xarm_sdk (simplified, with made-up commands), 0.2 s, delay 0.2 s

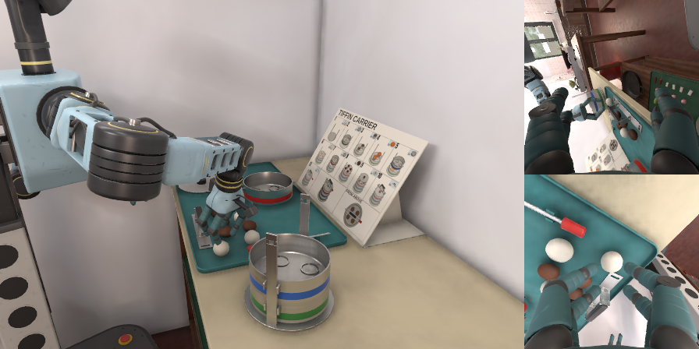R 314 -311 69, -5 25 -97, -98 -19 0, 32, tips 18 -24 131, 19 24 131, -19 24 131, -19 -24 131. L 218 5 107, -20 -88 -42, 27 36 -89, 112, tips 19 66 131, 19 -66 131, -19 -66 131, -19 66 131. Base. Camera -61 -971 523, 56 74 -38, 79 -61 -1
right.set_servo_cartesian([313.9, -310.9, 68.9, 179.9, 14.7, -79.3])
right.set_gripper_position(244)
right.move_thumb(18.3, -24.2, 130.8)
right.move_index(18.6, 24.1, 131.3)
right.move_middle(-18.6, 24.3, 131.0)
right.move_ring(-18.6, -23.8, 131.0)
left.set_servo_cartesian([217.7, 4.8, 107.0, -115.3, 9.7, 162.8])
left.set_gripper_position(850)
left.move_thumb(18.6, 66.1, 131.0)
left.move_index(18.6, -66.1, 131.0)
left.move_middle(-18.6, -66.0, 131.1)
left.move_ring(-18.6, 66.1, 131.0)
base.move(0.0, 0.0, 0.0)

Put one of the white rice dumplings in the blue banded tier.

right.set_servo_cartesian([313.3, -311.1, 54.6, 180.0, 14.8, -79.3])
right.set_gripper_position(243)
right.move_thumb(18.2, -24.2, 130.8)
right.move_index(18.6, 24.1, 131.2)
right.move_middle(-18.6, 24.4, 130.9)
right.move_ring(-18.6, -23.9, 130.9)
left.set_servo_cartesian([217.7, 4.8, 107.0, -115.2, 9.7, 162.8])
left.move_middle(-18.6, -66.1, 131.0)
